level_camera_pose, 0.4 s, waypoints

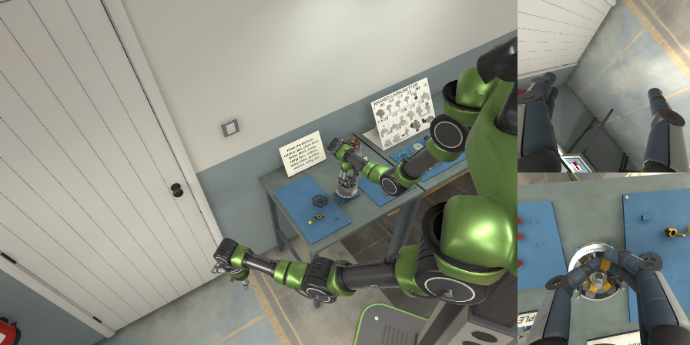R 274 1234 1077, 0 96 -28, -90 -12 -42, 5, tips 0 -12 145, 12 8 145, -12 13 146. L -296 1166 577, -43 88 20, 79 48 -38, 126, tips 0 75 145, 12 -74 147, -12 -74 147. Base. Camera 2184, -11 71 70, 99 15 0
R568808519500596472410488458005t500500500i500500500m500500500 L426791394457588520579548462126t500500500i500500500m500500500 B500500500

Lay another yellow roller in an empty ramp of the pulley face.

R568810519500596473410488458000t500502499i500501501m500495498
